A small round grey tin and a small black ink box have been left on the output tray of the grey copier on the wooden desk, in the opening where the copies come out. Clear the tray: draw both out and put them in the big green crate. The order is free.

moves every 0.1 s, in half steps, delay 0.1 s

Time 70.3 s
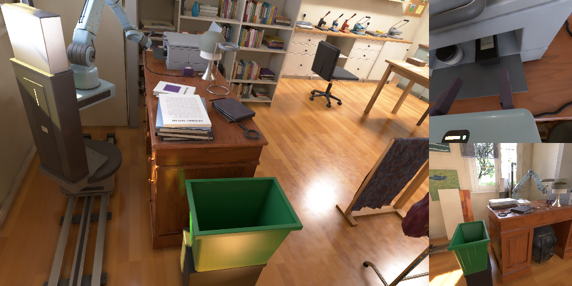C534 R424647731584550522525500403072e347557685

R517514503
hold
R500500500
hold
R504500501
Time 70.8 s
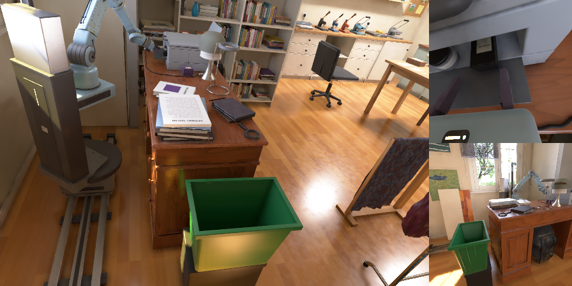C534 R426648732584550522525500403072e349558686

R519504505
R538510509
R547510512
R545508512
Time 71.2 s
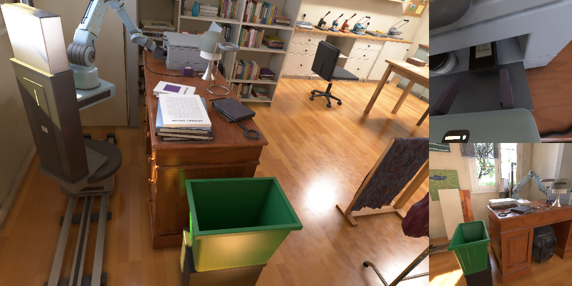C534 R432650733584550522525500403072e353561688

R539504511
R534502510
R521502504
hold
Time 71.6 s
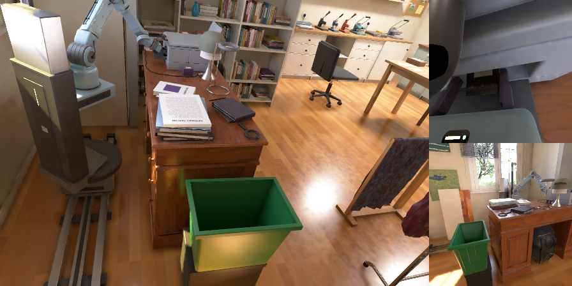C534 R440651735584550522525500403072e357564690

R500498500500500500500
R498498500500500500460
R498500500500500500460
R500500500500500500460
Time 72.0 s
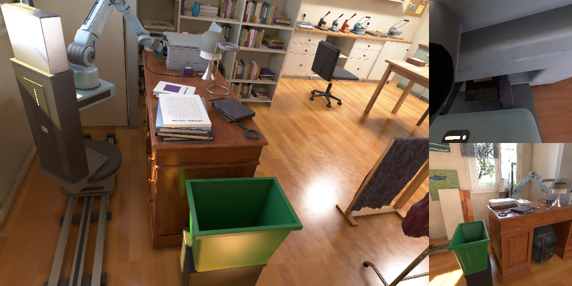C534 R440651735584550522525500403066e357564690

R500500500500500500460
R500500500500500500460
R500500500500500500490
R500500500500500500490
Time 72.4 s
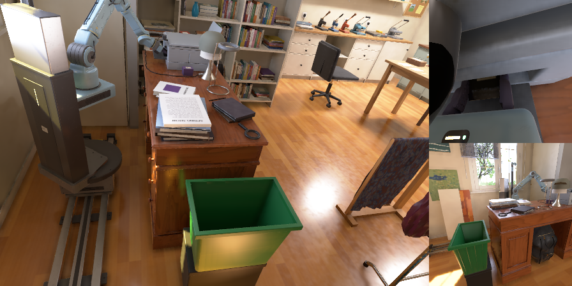C534 R440651735584550522525500403048e357564690

R500500500500500500490
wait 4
R481496495
R460490491
R436486485
R421486479
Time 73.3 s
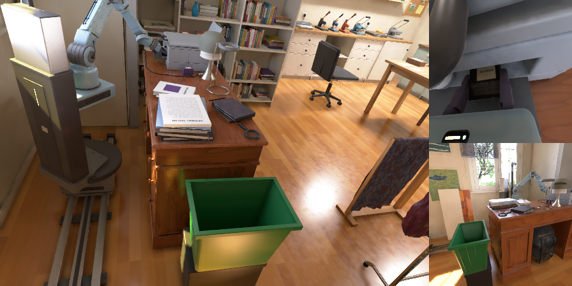C534 R436650734584550522525500403048e355562688

R413478477
R411470477
R422454481
R430436484
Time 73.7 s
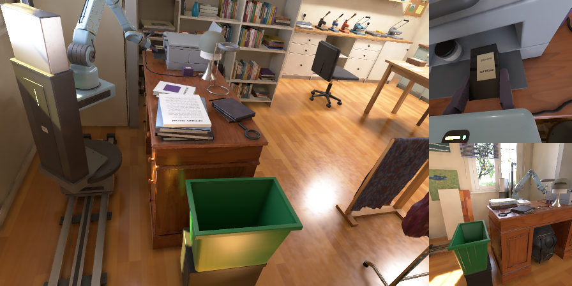C534 R415644729584550522526500403048e341552679

R440426484
R447426487
R462440491
R473456495
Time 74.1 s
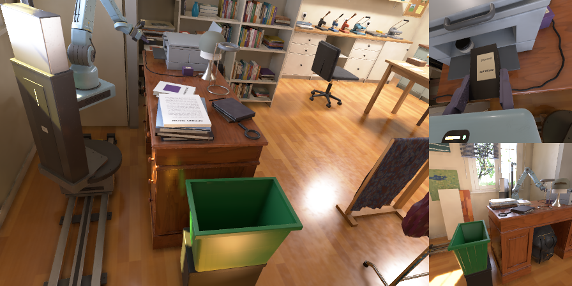C534 R403629726584550522525500403048e335542665

R486478499
hold
hold
hold
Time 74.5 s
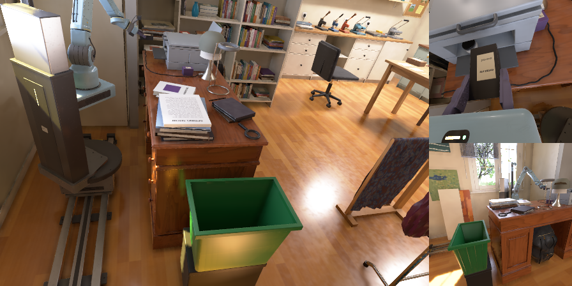C534 R400625725584550522525500403048e335541663

hold
hold
R502498500
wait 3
R500500502 B499499499
B497496497
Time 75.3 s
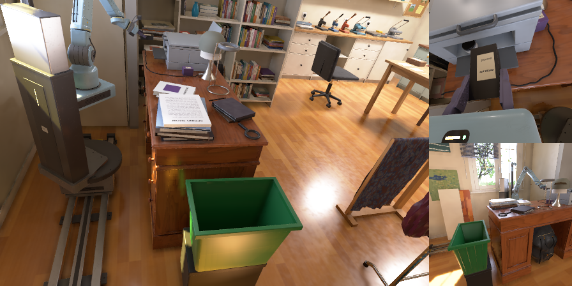C534 R400625725584550522525500403048e335541663

B493493494
R502500498 B489491490
B486487487
B483483483
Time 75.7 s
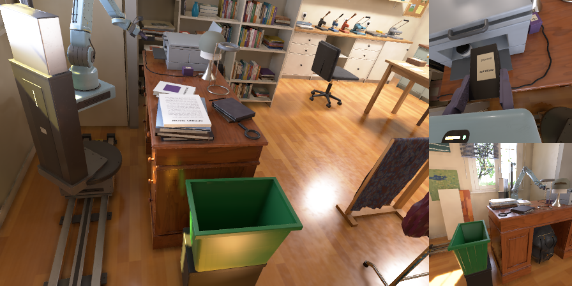C534 R405625718584550520523500403048e338541657

B479479480
B476476478
B473473475
B470469472
